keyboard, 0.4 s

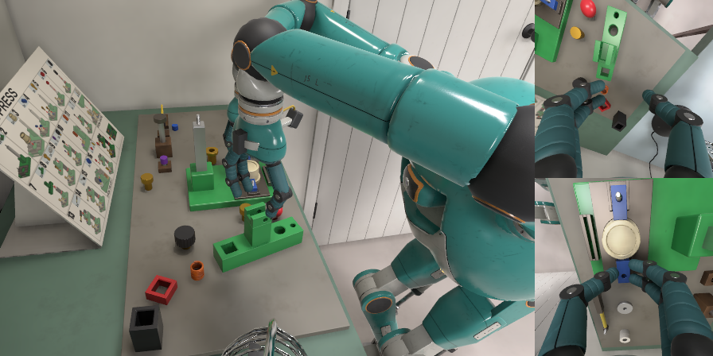R -27 517 777, -2 100 0, -98 -2 -22, 13, tips 0 -15 145, 12 14 146, -12 14 146. L 3 393 465, 0 100 1, 67 1 -75, 52, tips 0 35 146, 12 -34 147, -12 -34 147. Base. Camera 599, 3 61 80, 100 -5 0

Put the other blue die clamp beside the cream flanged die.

R> f7 x13
